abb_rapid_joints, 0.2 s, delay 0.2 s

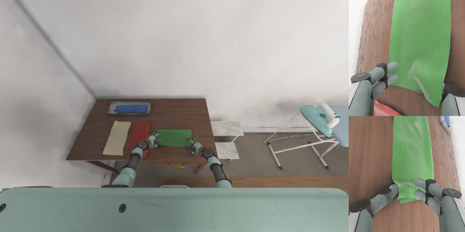R joints -6 -2 66 56 -31 -54, 464 -114 830, 60 45 -66, 74 0 67, 28, tips 0 -23 145, 12 22 146, -12 22 146. L joints 3 -3 57 52 -29 -50, 518 115 831, 61 -41 -68, -74 0 -67, 31, tips 0 25 145, 12 -24 147, -12 -23 147. Torso joints 937. Base. Head 0 55. Camera 124 -6 1693, 57 0 -82, 0 -100 0
T_ROB_R: MoveAbsJ [-6.2,-2.4,66.2,55.8,-31.0,-53.8], vmax, fine, tool0;
T_ROB_R: g_MoveTo 27.7;
T_ROB_R: Set_thumb [0.0,-23.2,145.2];
T_ROB_R: Set_index [11.5,21.5,146.4];
T_ROB_R: Set_middle [-11.5,21.6,146.5];
T_ROB_L: MoveAbsJ [2.7,-2.6,57.3,52.1,-28.7,-50.2], vmax, fine, tool0;
T_ROB_L: g_MoveTo 31.1;
T_ROB_L: Set_thumb [0.0,24.8,145.0];
T_ROB_L: Set_index [11.5,-23.6,146.7];
T_ROB_L: Set_middle [-11.5,-23.2,146.7];
Set_torso [936.8];
Set_base [0.0,0.0,0.0];
Set_head [0.1,54.9];

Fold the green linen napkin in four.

T_ROB_R: MoveAbsJ [-9.8,-2.5,71.4,53.6,-32.1,-51.4], vmax, fine, tool0;
T_ROB_R: g_MoveTo 30.0;
T_ROB_R: Set_thumb [0.0,-23.9,145.3];
T_ROB_R: Set_index [11.5,23.1,146.4];
T_ROB_R: Set_middle [-11.5,23.3,146.5];
T_ROB_L: MoveAbsJ [-1.9,-2.7,64.5,48.6,-30.4,-46.3], vmax, fine, tool0;
T_ROB_L: g_MoveTo 39.8;
T_ROB_L: Set_thumb [0.0,30.9,145.9];
T_ROB_L: Set_index [11.5,-26.3,146.7];
T_ROB_L: Set_middle [-11.5,-25.9,146.7];
Set_base [0.0,0.1,0.0];
